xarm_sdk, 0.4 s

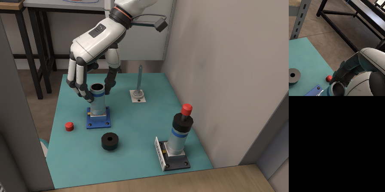R 578 -121 101, 0 -3 -100, -84 -55 2, 30, tips 21 39 176, 34 91 178, 9 89 178, -14 61 79, -31 59 72. Camera 663 -579 450, 8 79 -61, 99 -2 11
arm.set_servo_cartesian([577.9, -121.1, 100.6, 179.1, -1.7, -56.6])
arm.set_gripper_position(186)
arm.move_thumb(20.9, 38.9, 176.2)
arm.move_index(33.6, 91.1, 178.1)
arm.move_middle(8.8, 88.8, 177.7)
arm.move_ring(-14.2, 60.9, 79.4)
arm.move_little(-31.0, 59.3, 72.3)

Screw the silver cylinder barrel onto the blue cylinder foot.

arm.set_servo_cartesian([579.5, -121.3, 99.9, 179.6, -1.0, -80.0])
arm.set_gripper_position(91)
arm.move_thumb(23.8, 67.1, 167.7)
arm.move_index(30.9, 74.6, 173.1)
arm.move_middle(8.5, 77.2, 173.3)
arm.move_ring(-14.6, 60.6, 79.5)
arm.move_little(-30.3, 59.0, 72.8)
